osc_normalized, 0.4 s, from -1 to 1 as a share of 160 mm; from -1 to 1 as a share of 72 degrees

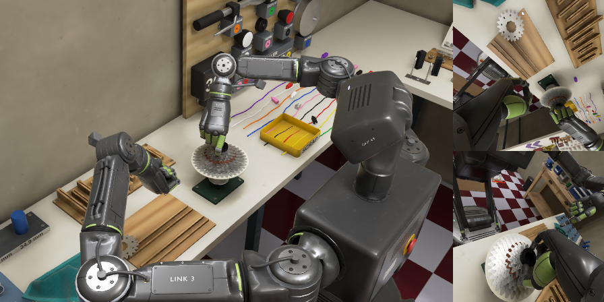R 495 -136 140, 1 0 -100, -52 85 -1, 21, tips 18 22 107, 17 72 108, 6 45 63, -10 43 56, -22 42 51. L 468 66 226, -2 -98 -20, 11 -20 97, 0, tips 33 -78 94, 29 -110 121, 5 -40 64, -10 -38 59, -22 -38 55. Base. Camera -210 768 1067, 47 -62 -63, -77 -64 5

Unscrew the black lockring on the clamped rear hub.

[-0.002, 0.006, 0.001, -0.001, -0.003, 0.536, 0.86, -0.011, 0.002, 0.001, 0.000, 0.000, 0.000, 0.000, 0.000, 0.000, 0.000, 0.000, 0.000, 0.000, 0.000, 0.000, 0.000, 0.006, 0.000, 0.000, 0.000, 0.000, 1.00, 0.000, 0.000, 0.000, 0.000, 0.000, 0.000, 0.000, 0.000, 0.000, 0.000, 0.000, 0.000, 0.000, 0.000, 0.000, 0.000, 0.000, 0.000]
